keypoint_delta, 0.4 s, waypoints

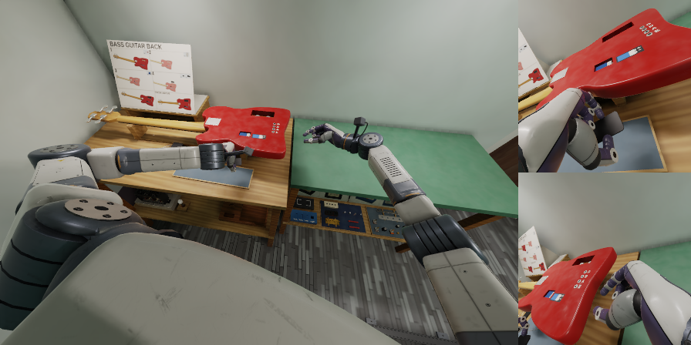R 192 471 532, -91 41 7, 8 0 100, 10, tips 15 29 125, 16 65 125, 6 44 74, -10 40 66, -21 39 59. L -101 538 456, 13 98 12, 9 11 -99, 18, tips 17 -23 107, 17 -68 109, 6 -44 65, -10 -42 57, -22 -41 52. Base. Head 26 53. Camera 1440, 0 80 60, 100 0 0

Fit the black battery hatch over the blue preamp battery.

R500500500500501496501501505t500500500i499500501m500500500r500500500l500500500 L518438576496498500507503470t499498499i500504498m500500500r500500500l500500500 B500500500 E499500
